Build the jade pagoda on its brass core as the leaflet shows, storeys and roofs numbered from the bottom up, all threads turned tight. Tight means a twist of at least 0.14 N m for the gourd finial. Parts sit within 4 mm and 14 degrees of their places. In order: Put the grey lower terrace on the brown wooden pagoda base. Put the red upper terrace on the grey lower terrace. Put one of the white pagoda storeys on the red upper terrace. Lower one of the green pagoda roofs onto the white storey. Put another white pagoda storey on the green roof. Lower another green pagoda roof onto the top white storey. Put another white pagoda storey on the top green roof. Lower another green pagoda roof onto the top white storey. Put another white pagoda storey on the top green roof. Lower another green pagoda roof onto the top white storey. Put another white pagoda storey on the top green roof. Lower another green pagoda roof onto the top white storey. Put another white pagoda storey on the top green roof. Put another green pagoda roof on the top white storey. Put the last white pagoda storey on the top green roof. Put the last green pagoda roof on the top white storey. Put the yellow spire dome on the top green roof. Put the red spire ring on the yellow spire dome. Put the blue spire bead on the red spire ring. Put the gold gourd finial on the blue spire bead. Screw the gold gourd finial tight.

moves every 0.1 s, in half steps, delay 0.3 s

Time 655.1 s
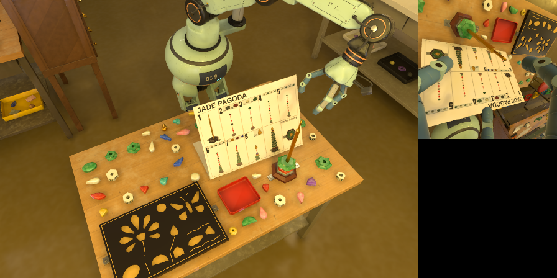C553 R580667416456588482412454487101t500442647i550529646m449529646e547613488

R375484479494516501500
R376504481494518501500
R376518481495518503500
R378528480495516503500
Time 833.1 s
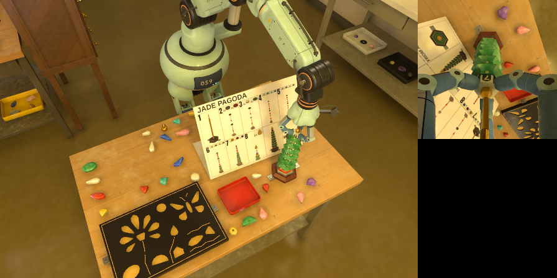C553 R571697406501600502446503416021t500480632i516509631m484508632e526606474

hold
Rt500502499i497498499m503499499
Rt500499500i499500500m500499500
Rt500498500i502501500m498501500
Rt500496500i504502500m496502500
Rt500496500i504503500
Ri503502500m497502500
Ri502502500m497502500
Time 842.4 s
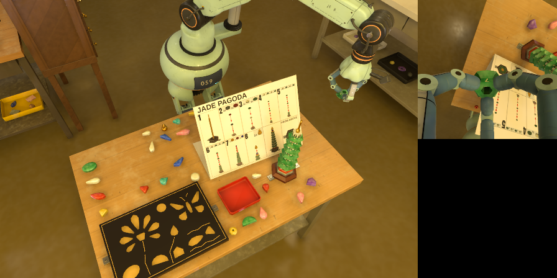C553 R609680434499600501405499468021t500481632i516508632m483509632e543606488

R395492450498524501500t500505497
R413498452498520501500
R438502458500514500500
R464504466500508500500t500504498i495497497m505497497
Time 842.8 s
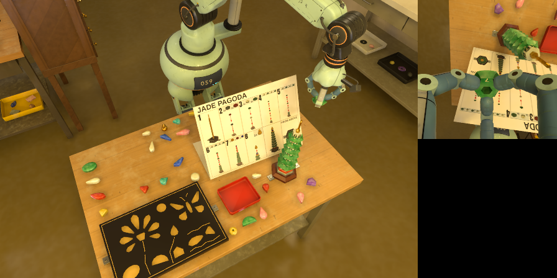C553 R584674421500600501400500492022t500481632i515508632m483509632e528596486

R483502477498506501500t500503498i496498498m505498498
Rm504498498
R499500498
hold
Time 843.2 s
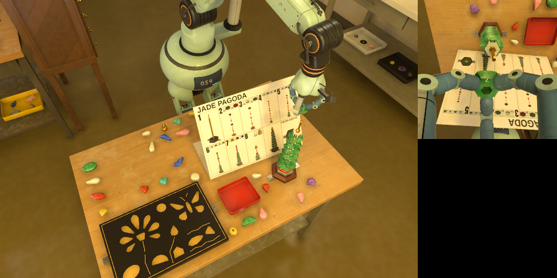C553 R570674412501600500400501503021t500481632i515508632m483509632e522595483

hold
R504502494
R507504486500498500500
R509506481
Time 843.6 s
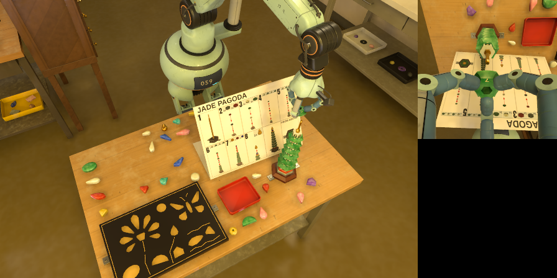C553 R569674411500600500400500505022t500481632i516508632m482509632e522595482

R508508479
R508510483
R506514489
R502516495
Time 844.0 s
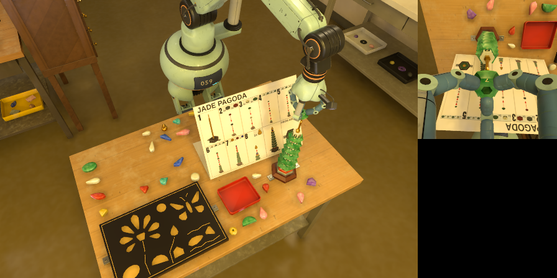C553 R571675408500600500400500504022t500481632i516508632m482509632e523598480

R500520500
R500526500
R502532499
R500536500
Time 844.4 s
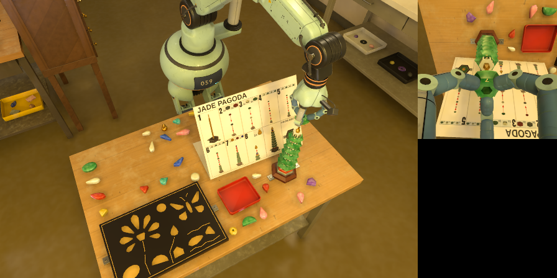C553 R571679406500600500400500504022t500481632i516508632m482509632e524601478

R500536500
R500532500
R500526500
R500520500
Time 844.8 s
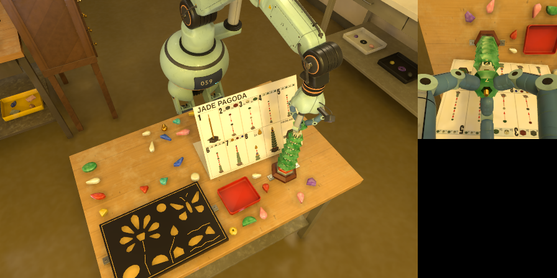C553 R572686406500600500400500504022t500481632i516508632m482509632e525602477

R500516500
R500512500
R500510500
R500506500
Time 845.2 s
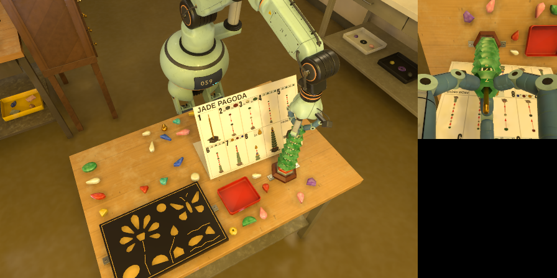C553 R572691406500600500400500504022t500481632i515509632m482509632e525604476

R500502500500498500500
hold
hold
Rt500502499i497498498m503498499
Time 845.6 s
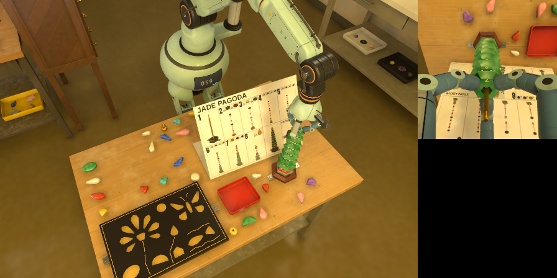C553 R572693406500600500400500504022t500481632i516508632m482509632e526604476

Rt500501500i499499500m501499500
Rt500499500i501501500m499501500
Rt500497500i503502500m497502500
Rt500495500i504503500m496503500
Rt500488502i511507500m490506500
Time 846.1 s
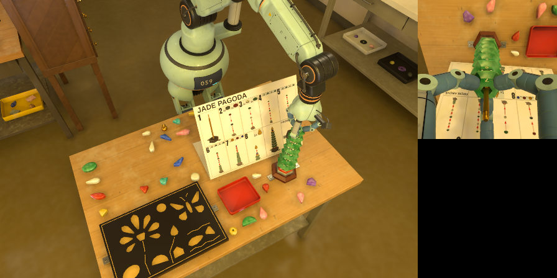C553 R571693406500600500400500503022t500480632i516508632m482509632e526604476

Rt500491501i509506500m493505500
Ri506504500
Rt500499499m499501500
R500490500
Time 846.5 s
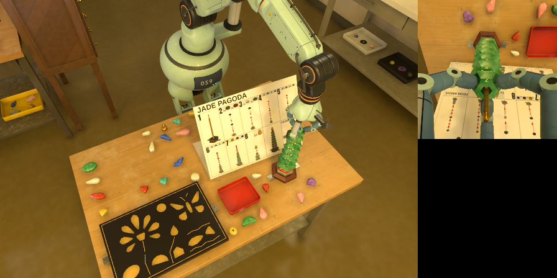C553 R571693406500600500400500503033t500475633i520511633m478512632e526604476

R500478500
R500462500
R500450500
R500442500500498500500
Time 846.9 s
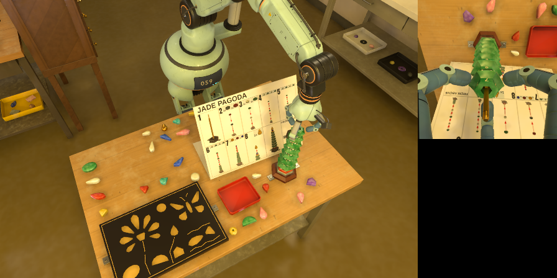C553 R571692406500600500400500503045t500469633i526515633m473515632e526604476

R497442504498492501500
R488452512496478502500
R480466523495466503500
R472474531493456503500
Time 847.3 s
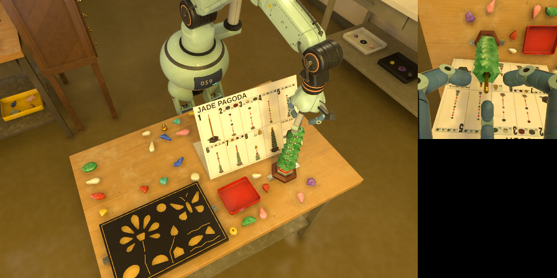C553 R572682406500600499400500503045t500469633i526515633m473515632e524602477

R470480534491450504500
R469484532491454504500
R472486529493462503500
R479488521496472502500
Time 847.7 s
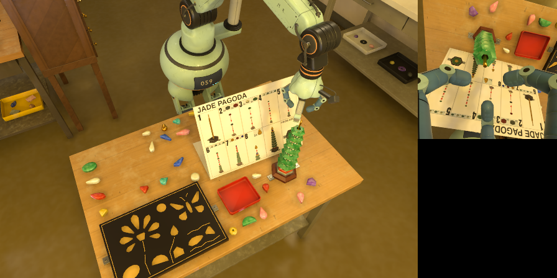C553 R568674410500600495402499479045t500469633i526515633m473515632e520594484

R484492514498482501500
R493496508
R499498503500498500500
hold
